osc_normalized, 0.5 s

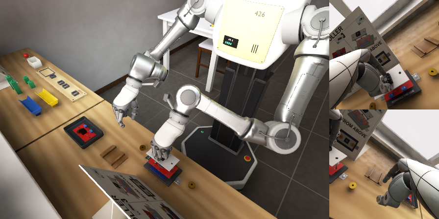R 604 -204 116, 3 1 -100, 100 -1 3, 24, tips 14 23 134, 16 79 135, 7 47 80, -11 43 71. L 626 -1 102, 2 0 -100, -100 -1 -2, 14, tips 15 -28 134, 16 -69 136, 7 -49 67, -11 -47 61. Base. Camera 924 274 690, -55 -49 -68, -66 75 0

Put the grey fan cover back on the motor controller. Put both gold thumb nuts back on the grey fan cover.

[0.000, 0.000, 0.000, 0.000, 0.000, 0.000, 0.54, 0.000, 0.000, 0.000, 0.000, 0.000, 0.000, 0.000, 0.000, 0.000, 0.000, 0.000, 0.000, -0.003, 0.000, -0.167, 0.000, 0.000, 0.000, 1.00, 0.000, -0.006, -0.006, 0.000, 0.000, 0.000, 0.000, 0.000, 0.000, 0.000, 0.000, 0.000, 0.000, 0.000, 0.000]
